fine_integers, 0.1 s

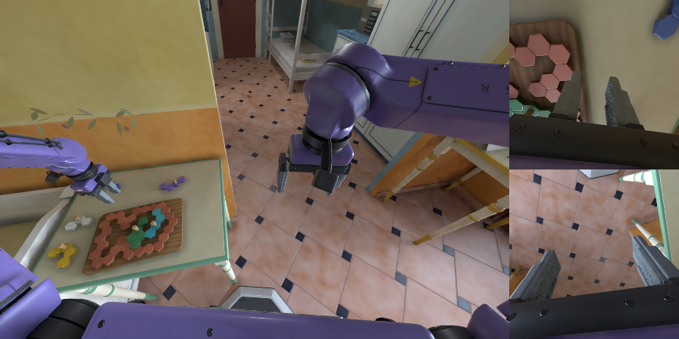R 346 -93 313, 0 0 -100, 0 100 0, 94. L 429 546 81, -1 0 -100, 100 7 -1, 33. Base. Camera 127 4 617, 65 4 -76, 6 -100 0
34577,-9275,31264,8,31396,16,9400,42869,54628,8110,-21452,-22936,120,3272,0,0,0

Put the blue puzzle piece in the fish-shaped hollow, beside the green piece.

34621,-9266,31246,9,31413,2,9400,48006,60715,7844,-18881,-25098,-73,3272,4,0,-1
